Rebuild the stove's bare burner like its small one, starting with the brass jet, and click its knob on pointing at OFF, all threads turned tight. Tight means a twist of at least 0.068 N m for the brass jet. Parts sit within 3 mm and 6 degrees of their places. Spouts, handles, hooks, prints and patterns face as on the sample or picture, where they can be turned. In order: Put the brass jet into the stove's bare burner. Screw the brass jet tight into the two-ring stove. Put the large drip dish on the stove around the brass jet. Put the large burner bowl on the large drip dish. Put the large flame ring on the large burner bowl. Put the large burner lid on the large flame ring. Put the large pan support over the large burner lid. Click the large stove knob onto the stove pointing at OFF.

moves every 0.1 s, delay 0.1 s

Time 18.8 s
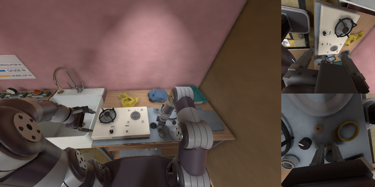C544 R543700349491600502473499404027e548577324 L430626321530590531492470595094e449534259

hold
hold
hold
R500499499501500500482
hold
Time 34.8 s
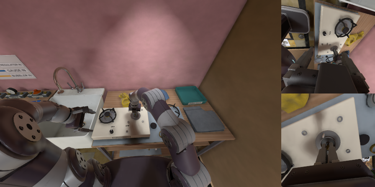C544 R490679367500600500599500487011e515578319 L430626321530590531492470595094e449534259

hold
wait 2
R501501499
R501502499
R501502499
R501502499
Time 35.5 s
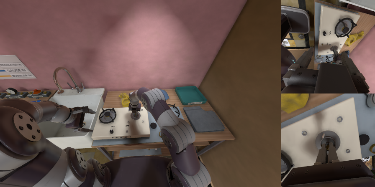C544 R490679367501600500599500487011e515578319 L430626321530590531492470595094e449534259

R501503499
R501504499
R501505499
R501499499
hold
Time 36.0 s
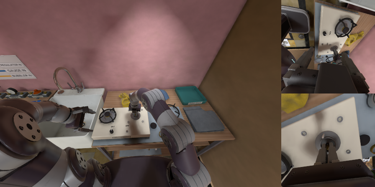C544 R490680368500600500599500487011e515579320 L430626322530590531492470595094e449534260

hold
hold
hold
hold
R500496499
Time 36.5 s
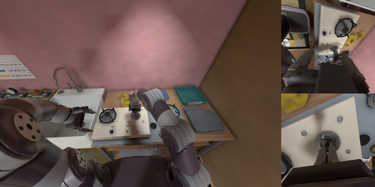C544 R490680367501600500599500487011e515579320 L430626321530590531492470595094e449534259

R500494499
R501495499
hold
hold
hold
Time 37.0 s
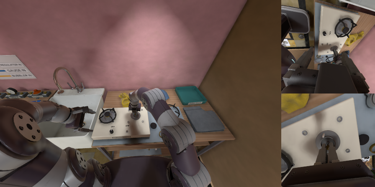C544 R490678367500600500599500487011e515578319 L430626321530590531492470595094e449534259

hold
R500501499
R500502499
R501503499
R501503499
R501503499
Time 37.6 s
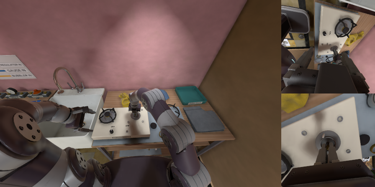C544 R490680367501600500599499487011e515578320 L430626321530590531492470595094e449534259

R501503500
R501505499
R501499499
hold
hold
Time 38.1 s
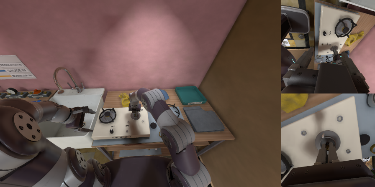C544 R490680367501600500599499487011e515579320 L430626321530590531492470595094e449534259

hold
hold
hold
R500496500
R500494500
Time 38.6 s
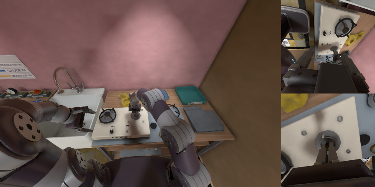C544 R490680367501600500599499487011e515578320 L430626321530590531492470595094e449534259

R501495499
hold
hold
hold
R501500500
R501501502
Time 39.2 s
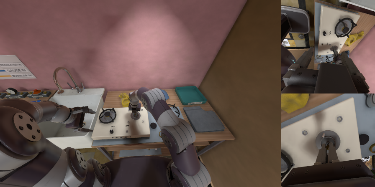C544 R490679367500600500599500487011e515578319 L430626321530590531492470595094e449534259

R501502502
R501503501
R501503499
R501503499
R501503499
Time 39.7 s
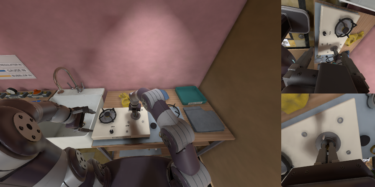C544 R490680368500600500599500487011e515579320 L430626321530590531492470595094e449534259

hold
hold
hold
R501500499500512500500
R501500499500532500500
R501500499501547501500
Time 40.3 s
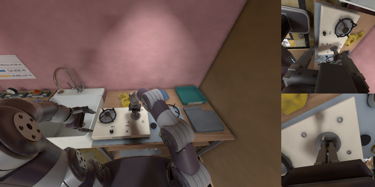C544 R490681368501600500598499481011e515580321 L430626321530590531492470595094e449534259

R501500499501552501500
R500500499500553501500
R500500499500552501500
R500501500500552501500
R500500500500553501500
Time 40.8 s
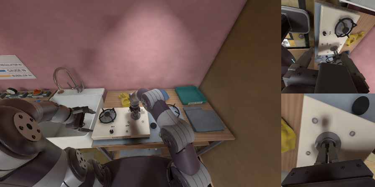C544 R490681368501600501544500410011e515579320 L430626321530590531492470595094e449534259

R500500500500553501500
R500500500500552501500
R500500500501552501500
R500500500501552501500
R500500500500545501500
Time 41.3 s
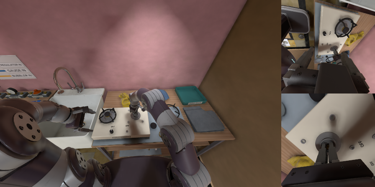C544 R490681368501600500450501413011e515580320 L430626321530590531492470595094e449534259

R500500501500531501500
R500500501501521501500
R500500501501517501500
R500500501501517500500
R501500501500517500500
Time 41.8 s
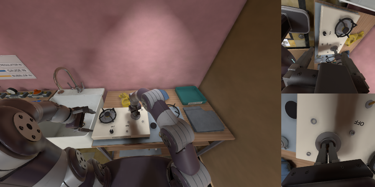C544 R490681368501600500411501454011e515580321 L430626322530590531492470595094e449534260

R501500501500525501500
R501500501501539501500
R501500501501548500500
R501500501501551500500
R501500501501552501500
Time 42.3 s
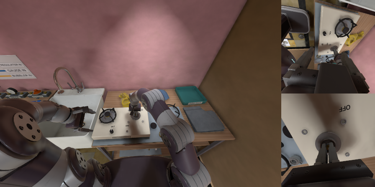C544 R490681368501600500401501511011e515580321 L430626322530590531492470595094e449534259

R501500501501553501500
R501500501501553501500
R501500501501552501500
R501500500501552501500
R501500500501552500500
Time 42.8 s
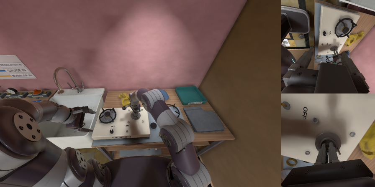C544 R490681368501600500453500588011e515580321 L430626321530590531492470595094e449534259

R502500500500553500500
R502500500501553501500
R502500500501552501500
R502500500501552501500
R501500500500541500500
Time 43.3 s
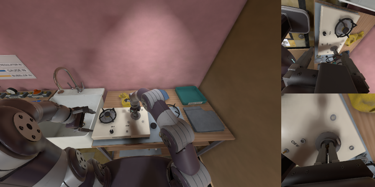C544 R490681368500600500547500588011e515580321 L430626321530590531492470595094e449534259

R501500500500520500500
hold
hold
R501500499500500500510
hold
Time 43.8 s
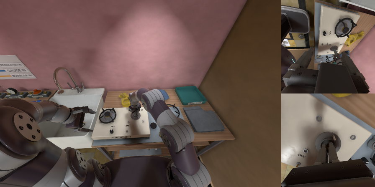C544 R490681368501600500576500565011e515580321 L430626321530590531492470595094e449534259

hold
hold
R501499499501495500500
R501499499501475500500
R501499499500454500500
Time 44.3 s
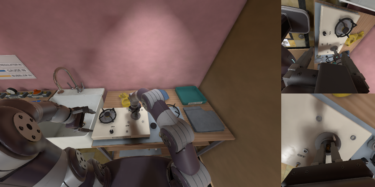C544 R490681368501600500574500567021e515580320 L430626321530590531492470595094e449534259

R501499500500444500500
R501499500500441500500
R501499499500441500500
R501499499500441500500
R501499499500441500500
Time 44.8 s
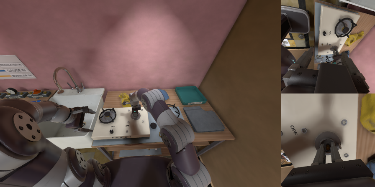C544 R490681368500600500486500599021e515580320 L430626321530590531492470595094e449534259

R501499499500441499500
R501499499500441499500
R500499499500441500500
R501499499500442500500
R501499499500442499500
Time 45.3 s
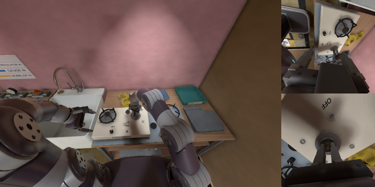C544 R490681368500600500406500533021e515580320 L430626321530590531492470595094e449534259

R501500499500441499500
R501500499500441500500
R501499499500441500500
R501499499500441499500
R501499499500441499500
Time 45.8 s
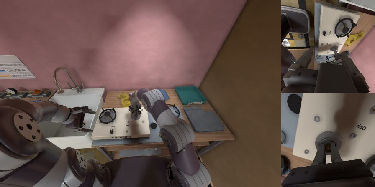C544 R490681368500600500427500432021e515580320 L430626321530590531492470595094e449534259

R501499499500441500500
R501499499500441500500
R501499499500442499500
R500499499500442499500
R500499499500441500500
